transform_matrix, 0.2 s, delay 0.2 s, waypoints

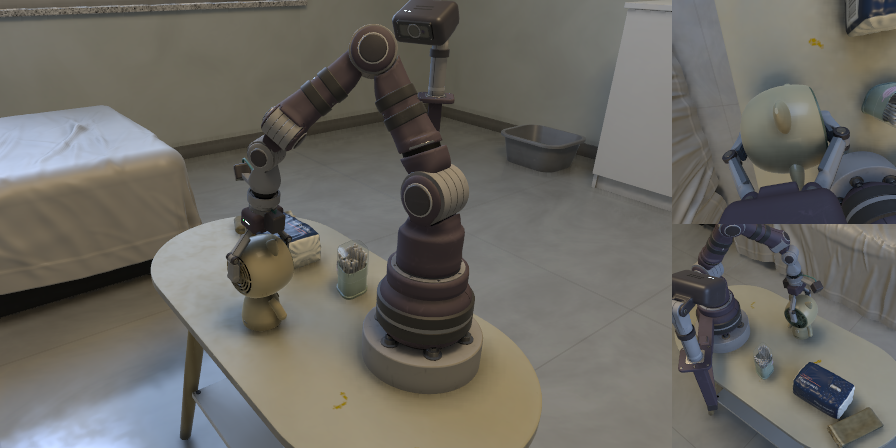R 248 -38 102, 14 -11 -98, -60 -80 0, 78. Camera 25 667 515, 14 -90 -42, -99 -15 1
matrix: 0.790 -0.598 0.138 0.248 -0.588 -0.802 -0.107 -0.038 0.175 0.003 -0.985 0.102; gripper: 0.078

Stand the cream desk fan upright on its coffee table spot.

matrix: 0.797 -0.587 0.145 0.249 -0.577 -0.810 -0.109 -0.038 0.182 0.003 -0.983 0.100; gripper: 0.092
